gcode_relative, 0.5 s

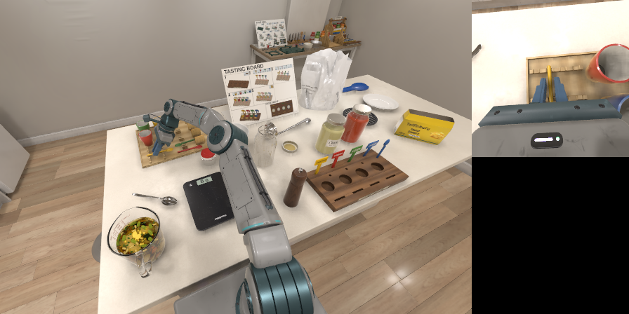R 760 176 30, -2 57 -82, 100 2 -1, 16. Base. Head -24 44. Camera -1 117 643, 66 -29 -69, -41 -91 0

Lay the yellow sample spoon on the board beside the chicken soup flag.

G91 G1 X0.6 Y0.1 Z-1.0 A-0.2 B0.1 C0.0 S0.0
